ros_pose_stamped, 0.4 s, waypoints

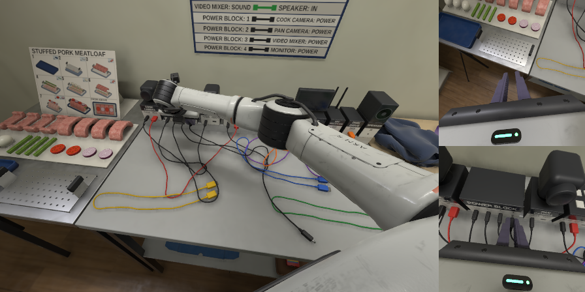R 724 -133 72, 53 -30 -79, -49 -87 -1, 11. L 452 360 166, 50 0 -87, 0 -100 0, 20. Base. Head -22 45. Camera 145 -30 504, 66 -26 -71, -37 -93 0
right_pose: {position: {x: 0.7243, y: -0.1327, z: 0.0717}, orientation: {x: 0.915, y: -0.241, z: 0.313, w: 0.079}}
right_gripper: {position: 0.0108}
left_pose: {position: {x: 0.4516, y: 0.3599, z: 0.1661}, orientation: {x: -0.966, y: 0.002, z: -0.259, w: 0.000}}
left_gripper: {position: 0.0196}
base: {forward: 0.0000, left: 0.0000, turn_left: 0.000}
head: {pan: -0.377, tilt: 0.784}

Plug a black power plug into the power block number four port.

right_pose: {position: {x: 0.7389, y: -0.1410, z: 0.0717}, orientation: {x: 0.914, y: -0.241, z: 0.316, w: 0.081}}
right_gripper: {position: 0.0000}
left_pose: {position: {x: 0.4519, y: 0.3595, z: 0.1661}, orientation: {x: -0.966, y: 0.002, z: -0.259, w: 0.000}}
head: {pan: -0.375, tilt: 0.784}
